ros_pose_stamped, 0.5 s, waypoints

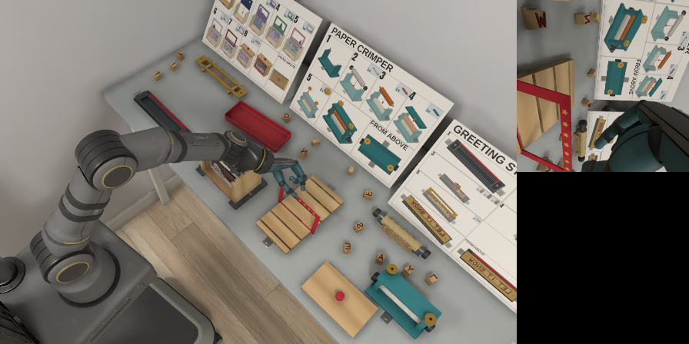R 537 -274 141, -18 -77 -61, 98 -18 -7, 9, tips 12 24 105, 13 55 105, 5 37 62. Base. Camera 55 -513 1079, 42 32 -85, 61 -79 1
pose: {position: {x: 0.5370, y: -0.2736, z: 0.1406}, orientation: {x: 0.679, y: 0.588, z: -0.357, w: 0.256}}
gripper: {position: 0.0089}
thumb: {thumb_x: 0.0123, thumb_y: 0.0241, thumb_z: 0.1048}
index: {index_x: 0.0128, index_y: 0.0546, index_z: 0.1053}
middle: {middle_x: 0.0054, middle_y: 0.0367, middle_z: 0.0621}
base: {forward: 0.0000, left: 0.0000, turn_left: 0.000}

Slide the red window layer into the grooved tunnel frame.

pose: {position: {x: 0.5398, y: -0.2851, z: 0.1332}, orientation: {x: 0.675, y: 0.594, z: -0.356, w: 0.254}}
gripper: {position: 0.0095}
thumb: {thumb_x: 0.0121, thumb_y: 0.0237, thumb_z: 0.1040}
index: {index_x: 0.0123, index_y: 0.0550, index_z: 0.1053}
middle: {middle_x: 0.0054, middle_y: 0.0366, middle_z: 0.0621}
base: {forward: 0.0001, left: 0.0001, turn_left: 0.000}
